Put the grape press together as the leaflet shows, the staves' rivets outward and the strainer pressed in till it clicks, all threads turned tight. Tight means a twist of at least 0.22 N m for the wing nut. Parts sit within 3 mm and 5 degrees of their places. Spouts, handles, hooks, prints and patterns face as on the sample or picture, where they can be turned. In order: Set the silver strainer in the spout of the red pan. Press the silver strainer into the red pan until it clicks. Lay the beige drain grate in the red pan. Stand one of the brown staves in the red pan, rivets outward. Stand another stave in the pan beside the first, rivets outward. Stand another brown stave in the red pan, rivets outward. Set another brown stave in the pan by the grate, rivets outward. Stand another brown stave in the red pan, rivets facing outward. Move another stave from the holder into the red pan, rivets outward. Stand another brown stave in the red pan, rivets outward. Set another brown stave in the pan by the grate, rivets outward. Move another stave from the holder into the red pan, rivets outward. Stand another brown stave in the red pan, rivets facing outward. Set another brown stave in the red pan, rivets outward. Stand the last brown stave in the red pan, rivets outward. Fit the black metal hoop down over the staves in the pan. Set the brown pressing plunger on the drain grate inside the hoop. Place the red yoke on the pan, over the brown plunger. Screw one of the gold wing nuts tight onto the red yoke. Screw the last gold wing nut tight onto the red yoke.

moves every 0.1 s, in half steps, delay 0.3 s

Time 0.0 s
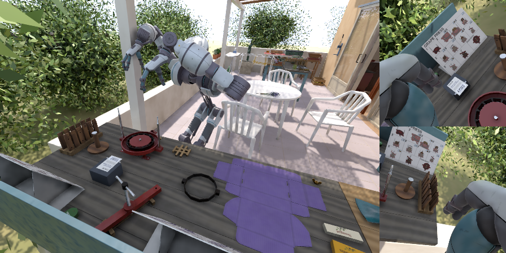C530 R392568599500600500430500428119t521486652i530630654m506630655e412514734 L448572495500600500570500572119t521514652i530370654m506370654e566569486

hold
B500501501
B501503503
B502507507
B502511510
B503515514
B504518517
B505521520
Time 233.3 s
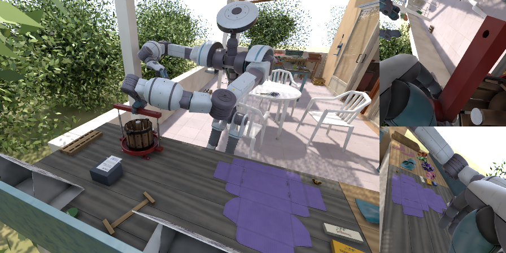C530 R454584540519596477562470427048t521524653i530592654m506593655e442540679 L421611492453585523457501410028t522465653i530417654m506418655e539576442

L503502499e502502501
L503504499e502504501
L502508501e500506500
L502506501e501502498
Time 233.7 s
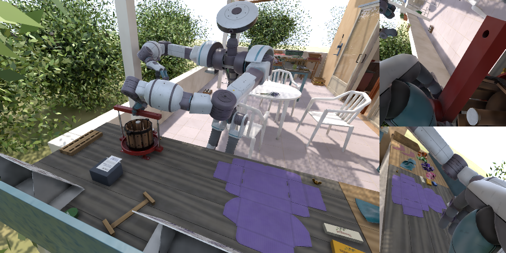C530 R454584540519596477562470427048t521524653i530592654m506593655e442540679 L421613492453585523457501410028t522465653i530417654m506418655e540577442

L503504499e501502498
L503504499e503502499
L503506499e502504501
L503504499e502502501
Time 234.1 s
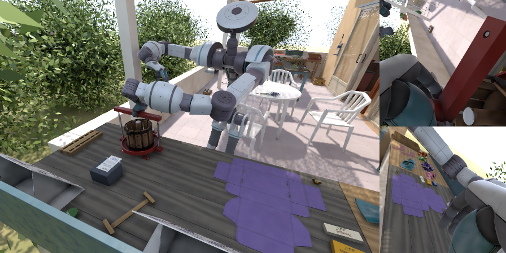C530 R454584540519596477562470427048t521524653i530592654m506593655e442540679 L421616492453585523457501410028t522465653i530417654m506418655e540578442

L503504499e502504501
L502506501e500504500
L502506501e500504500
L503506499e501502498
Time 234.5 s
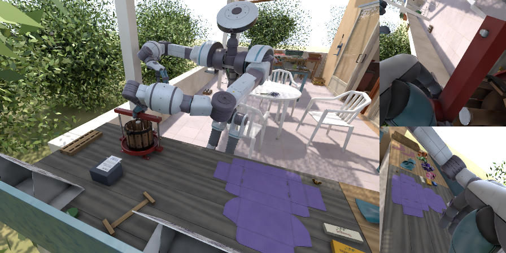C530 R454584540519596477562470427048t521524653i530592654m506593655e442540679 L421618492453585523457501410028t522465653i530417654m506418655e540579443

L503504499e503502499
L504506501e502504501
L503504499e502504501
L503500499e500502500
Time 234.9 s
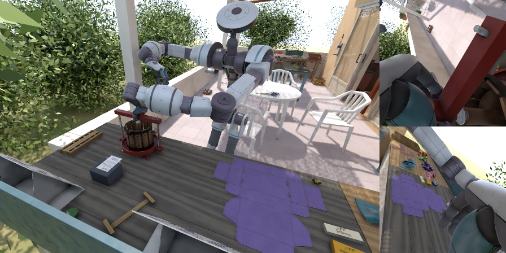C530 R454584540519596477562470427048t521524653i530592654m506593655e442540679 L421620492453585523457501410028t522465653i530417654m506418655e540581443

L503494499
hold
hold
hold
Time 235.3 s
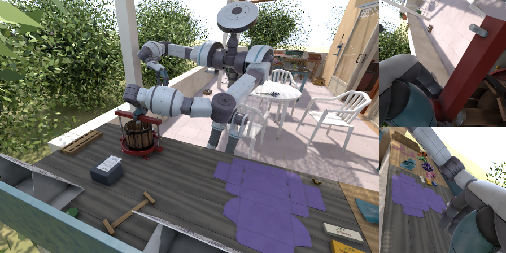C530 R454584540519596477562470427048t521524653i530592654m506593655e442540679 L421622492453585523457501410028t521465653i530417654m506418655e540582443

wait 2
L500498500t500481495i500513497m500509497
Lt500498500i500501500m500501500
Lt500501500i500499500m500499500
hold
Lt500500499i500499499m500499499
L503498499i500499500
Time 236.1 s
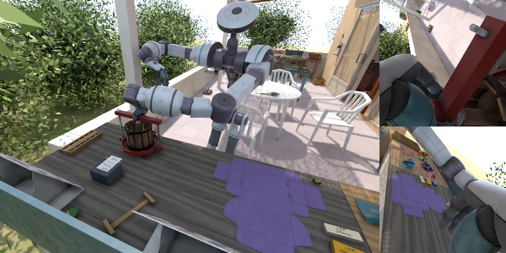C530 R454584540519596477562470427048t521524653i530592654m506593655e442540679 L421622492453585523457501410029t522466653i530416655m506417655e540582443

Lt500504500i500496500m500496500
Lt500509500i500492500m500492500
L500496500t500512500i500489500m500489500
L501494498t500510500i500491500
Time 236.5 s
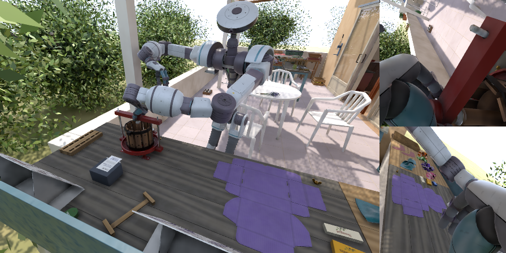C530 R454584540519596477562470427048t521524653i530592654m506593655e442540679 L421622492453585523457501410033t522468653i530414654m506415654e540582443

L505486496i500496501
L512478494t500502501
L522460489i500501500
L529446486
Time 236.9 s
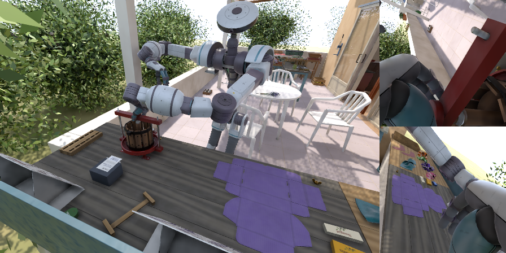C530 R454584540519596477562470427048t521524653i530592654m506593655e442540679 L422621492453585523457501410056t522479653i530403654m506404655e540581443

L534436482e529470469
L539436483
L540450481499498497500
L541468482499494497500
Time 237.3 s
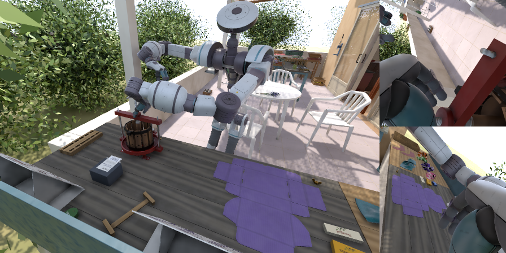C530 R454584540519595477562470427048t521524653i530592654m506593655e442540679 L426612489453585523457501410057t521481654i530404655m506404655e544579439

L555470477498488496500
L571462471497482493500e571480454
L579456467496480492500e579472453
L578458469497482493500e574474459
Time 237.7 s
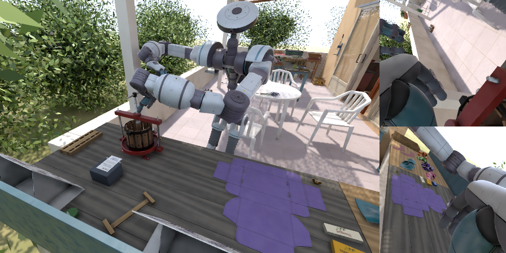C530 R454584540519595477562470427048t521524653i530592654m506593655e442540679 L435603486453586521460500408057t521481654i530404655m506404655e551575433

L560470476499486494500
L540480484501492496500
L518490491
hold
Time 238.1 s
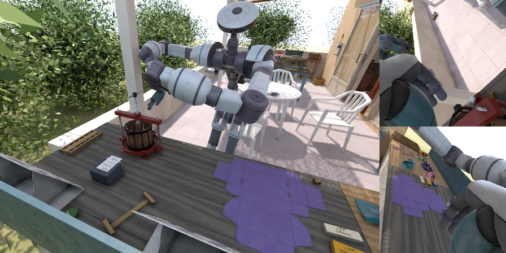C530 R455584540519595477562470427048t521524653i530592654m506593655e442540679 L452594479455588512473499404057t522481654i530404655m506404655e567570424

hold
hold
hold
hold
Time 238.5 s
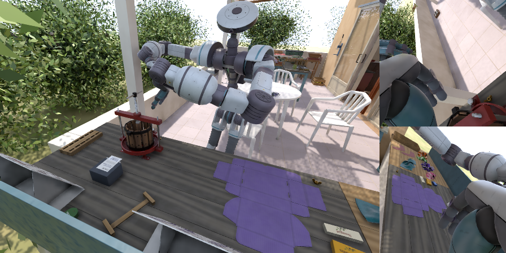C530 R454584540519596477562470427048t521524653i530592654m506593655e442540679 L455592477456589511475500403057t522481654i530404655m506404655e572569421

hold
L499502502
hold
hold
hold
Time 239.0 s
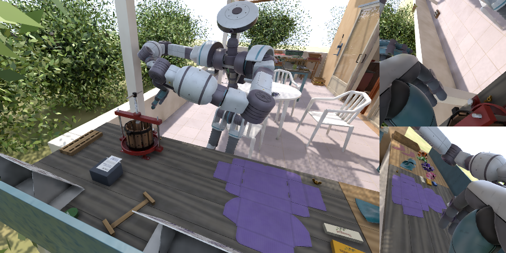C530 R454584540519596477562470427048t521524653i530592654m506593655e442540679 L455592477456589511475500403057t522481654i530404655m506404655e572569421

hold
Lt500503500i499495501m500505498
Lt500513501i497484502m500525485
Lt500525500i494476500m501535466
Lt500527499i493477498m502534449
Lt500521497i495482496m502518456
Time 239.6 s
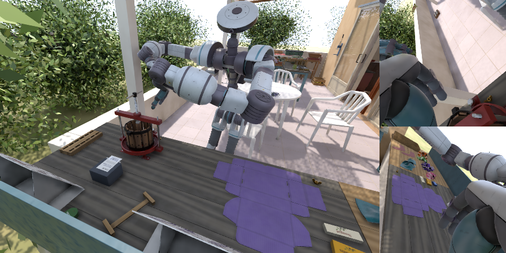C530 R454584540519596477562470427048t521524653i530592654m506593655e442540679 L455593477456589511475500403057t522481654i530403655m506404655e572569421

Lm501506477
Lm501503491
Lm500500495
Lt500501500m500500496
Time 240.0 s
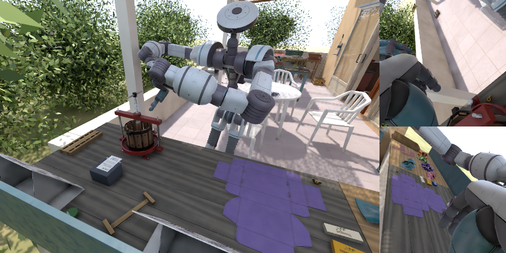C530 R454584540519596477562470427048t521524653i530592654m506593655e442540679 L455593477456589511475500403079t521509653i523375654m508445604e572569421

hold
B497502502
B489508506
B476515512
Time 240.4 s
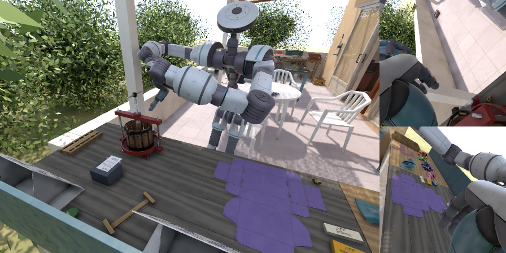C530 R454584540519596477562470427048t521524653i530592654m506593655e442540679 L455593477456589511475500403085t521514652i522370652m508446593e572569421

B465523518
B456528523
B452531526
B451531526
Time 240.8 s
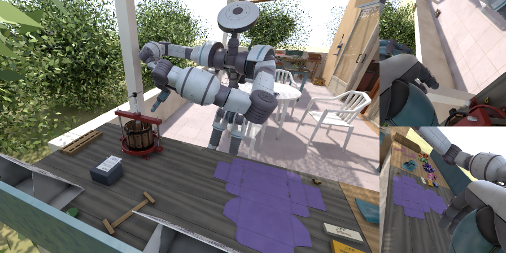C530 R458585539520595478563470428048t521524653i530592654m506593655e445540678 L460594476457589511477500403086t521514652i522370652m508446593e580569423

B456528523
L493504500 B464523519
B475516513
B488508507
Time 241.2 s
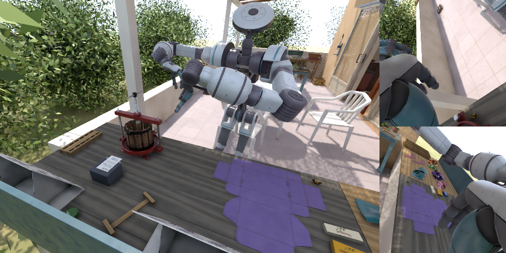C530 R486583537521596479568471433048t521524653i530592654m506593655e460540674 L492592475455589507484500401085t521514652i522370652m508446593e613569429

hold
hold
hold
hold
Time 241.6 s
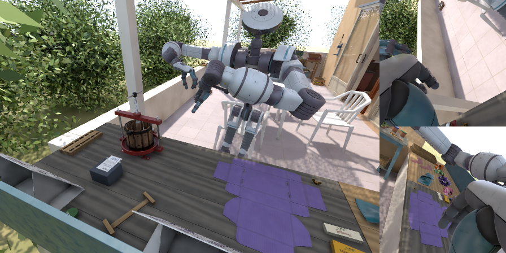C530 R501583538521596480571471436048t521524653i530592654m506593655e469540673 L510592476454589505488500401085t521514652i522370652m508446593e632569435

hold
hold
hold
hold
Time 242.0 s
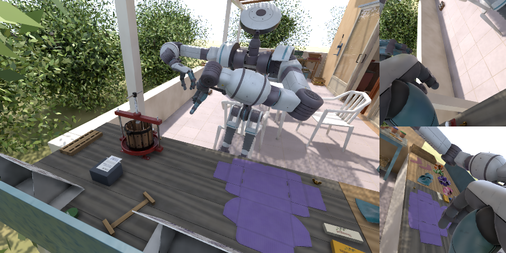C530 R498584536522595480570470436048t521524653i530592654m506593655e469540673 L507593474455589506488500401085t521514652i522370652m508446593e631569434

hold
hold
hold
hold
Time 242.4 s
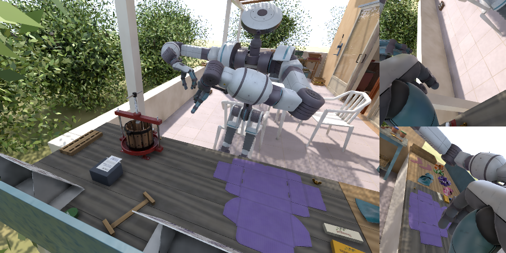C530 R499584537522596480571470436048t521524653i530592654m506593655e469540673 L508593475455589505488500401085t521514652i522370652m508446593e631569434

L518506495t500497501i499511502
L540512488500498500500t500494501i499514502
L565520479501494498500t500491501i500516501
L585522476499488497500t500489500i500512500e596510488
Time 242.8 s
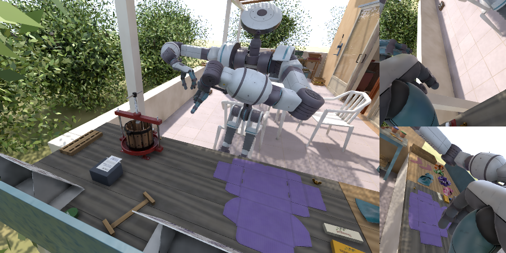C530 R499584537522596480571470436048t521524653i530592654m506593655e469540673 L508592475455589505488500401085t521514652i522370652m508446593e631569434

L599526473501480496500t500489500i500511500e614506489
L604526472501472496500t500489500i500511496e625504494
L599530473500468493500t500489500i501511490e625502502
L593526474501466491500t500490499i502510485e619496507
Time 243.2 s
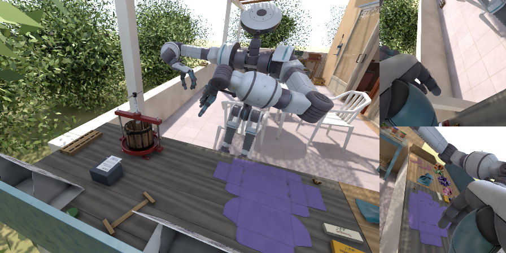C530 R499584537522595480570470436048t521524653i530592654m506593655e469540673 L518596472455589504491500400070t522506653i522386654m508446593e645572433

L589524477503464492500t501490494i503509485e615494514
L589528477503462492500t502489486i503509491e616494519
L589524477503462492500t502489482i502510496e613488522
L590526475503464492500t501491486i501509499e612484529
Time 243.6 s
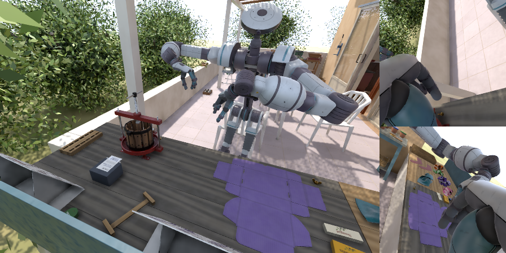C530 R499584537522595480571470436048t521524653i530592654m506593655e469540673 L541602466460591493515499401046t522491653i523403645m508446593e671572433

L590526475503464492500t500492492
L590522475505464493500t500491498
L589526477506464492500t500492499
L589526474505462493500t500493500
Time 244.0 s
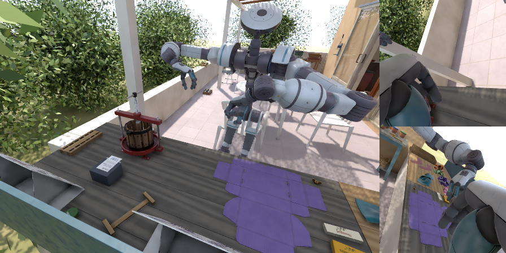C530 R499584537522595480570470436048t521524653i530592654m506593655e469540673 L558607461467593486539500408028t524478638i525414636m508446593e695570438

L589526474505462493500t500498500
L589526474506464495500t500498500
L589524474506464495500t501500499i501504499m500500499
L590526472506462495500i500501500m501500500
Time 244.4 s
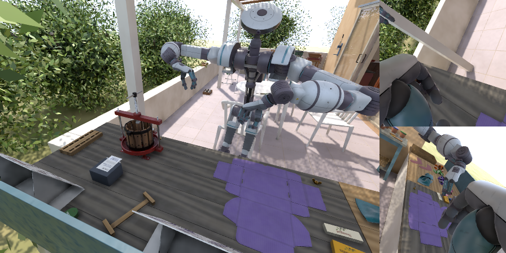C530 R499584537522595480570470436048t521524653i530592654m506593655e469540673 L580613455477595481564500424015t524467633i526418635m508446593e717566447

L590526475506462495500t500499499i500502499
L590526475505464496500t500499500i500498500
L589524474507464497500m499500500
L590524472507464497500m499500500
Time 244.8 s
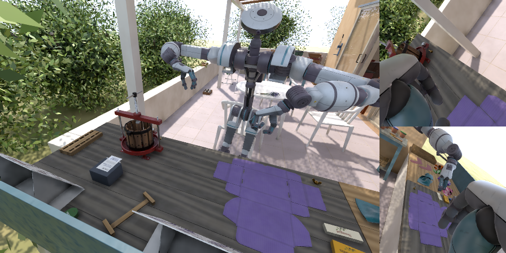C530 R499584537522595480571470436048t521524653i530592654m506593655e469540673 L599618449486597480583500444013t524466633i526420635m508446593e736558460

L590526472507462497500
L591528473507462497500
L591526473507464497500e542458563
L590524472508464498500
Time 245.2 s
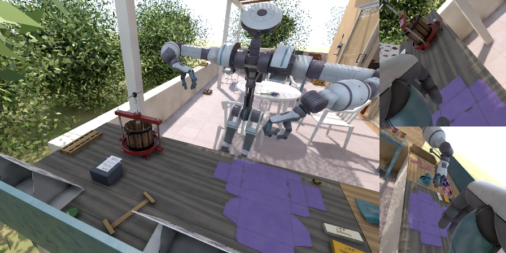C530 R499584537522595480571470436048t521524653i530592654m506593655e469540673 L618624444494598482595500468013t524465633i526418635m508446593e751548474

L590524472507462500500
L593524472507462500500
L593528474507464500500
L591526473507464500500
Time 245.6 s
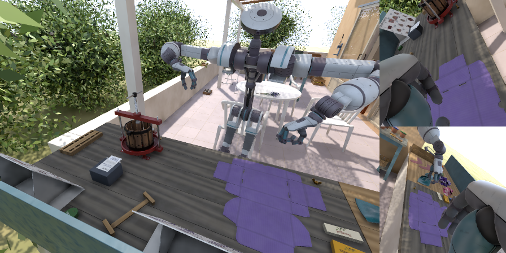C530 R499584537522595480570470436048t521524653i530592654m506593655e469540673 L637629439499599487600500495013t524465633i526418635m508446593e760539487

L591526473507462500500e518472544
L591526470506462502500
L594534470506464502500
L593550474506468502500
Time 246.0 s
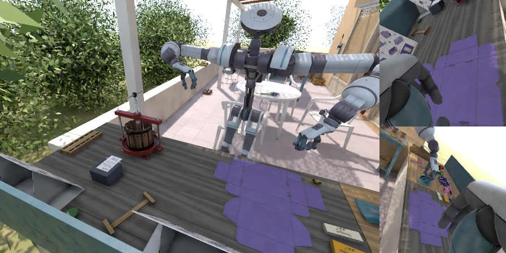C530 R499584537522595480571470436048t521524653i530592654m506593655e469540673 L657635433501600493598500522013t524465633i526418635m508446593e765530498

L579566477503474502500
L559584482502480501500
L535594488
L516592494501496498500
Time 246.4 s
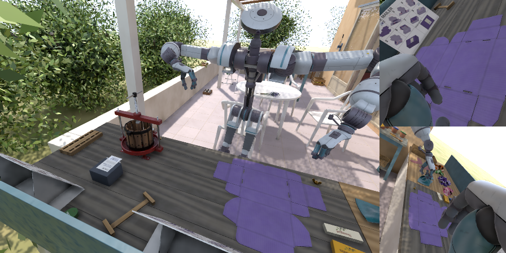C530 R499584537522595480571470436048t521524653i530592654m506593655e469540673 L676642428501600499589500546013t524465633i526418635m508446593e767526504

L504574498
L502552501
L502526501
hold
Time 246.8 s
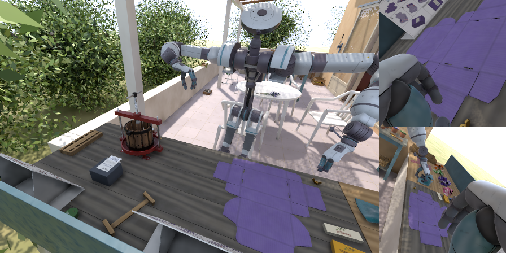C530 R499584537522596480571470436048t521524653i530592654m506593655e469540673 L685661425500600500584500555013t524465633i526418635m508446593e766531499

hold
hold
L501512496499498502500
L500526493499496502500
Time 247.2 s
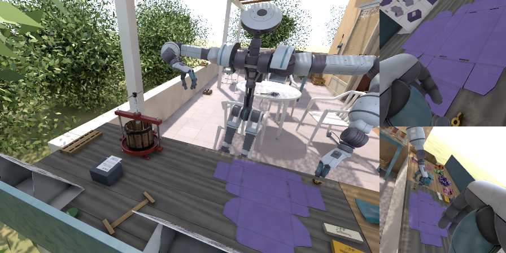C530 R499584537522596480571470436048t521524653i530592654m506593655e469540673 L685668425500600500584500555013t524465633i526418635m508446593e764534495

L499538494500496500500
L498544499
L500548500
L502548501t500499500i500501500
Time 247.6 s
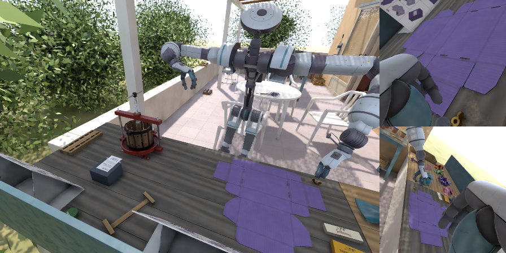C530 R499584537522596480571470436048t521524653i530592654m506593655e469540673 L685670425500600500583500556013t524465633i526418635m508446593e764536494

L500540500t500495500i500504500
L501528498
L502514501i500504500
L502504501i500504500
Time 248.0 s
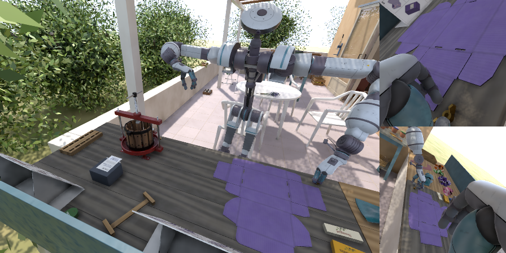C530 R499584537522596480571470436048t521524653i530592654m506593655e469540673 L685680425500600500582500557013t524465633i526418635m508446593e761541489

Li500504500
Lt500499500i501504500
Lt500497500i501504500
Lt499500500i500499500
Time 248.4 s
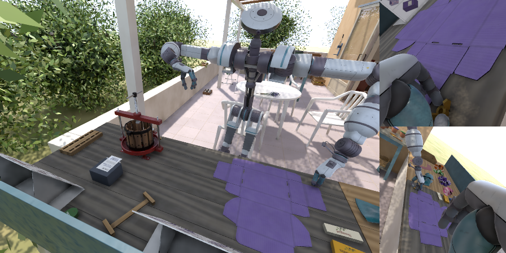C530 R499584537522596480571470436048t521524653i530592654m506593655e469540673 L685684424500600500582500557005t525460633i526423635m508446593e761543488

Lt500499499i500501499m500500499
Lt500497498i500504498m500500496
Lt501494497i501507497
Lt501495498m500500496
